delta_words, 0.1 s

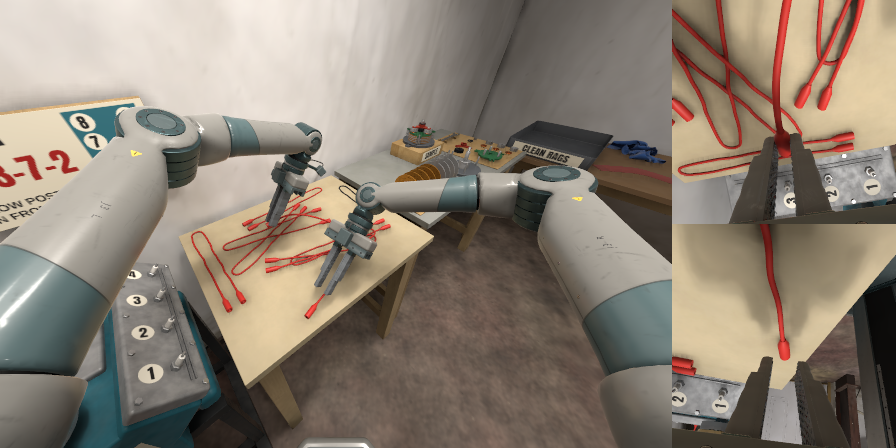R -31 511 350, -48 70 -53, 74 0 -67, 25. L -196 443 539, -44 84 -31, 57 0 -82, 14. Base. Head 0 40. Camera 575, 0 65 76, 100 0 0

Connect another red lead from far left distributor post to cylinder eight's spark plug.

R left 31 down 22 near 32 tipnear 1 ccw 10 tipleft 1 L left 1 tipaway 0 close 14 B500500500 E500500
